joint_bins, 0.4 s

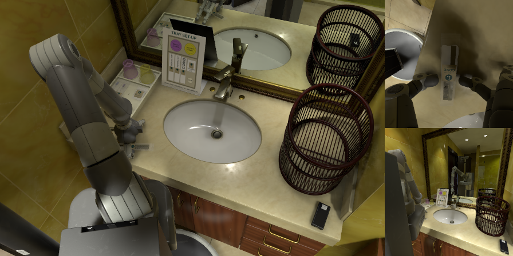R joints -24 50 -18 121 50 18 -37, 493 55 8, 3 0 -100, 99 -16 3, 41, tips 0 -33 158, 30 121 160, 0 31 160, -30 125 157. Torso joints 866. Base. Camera -277 -169 1184, 57 -3 -82, -12 -99 -5

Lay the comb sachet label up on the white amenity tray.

129 129 129 127 129 127 127 65 128 130 128 128 128 128 128 126 128 128 128 128 128 128 128 128
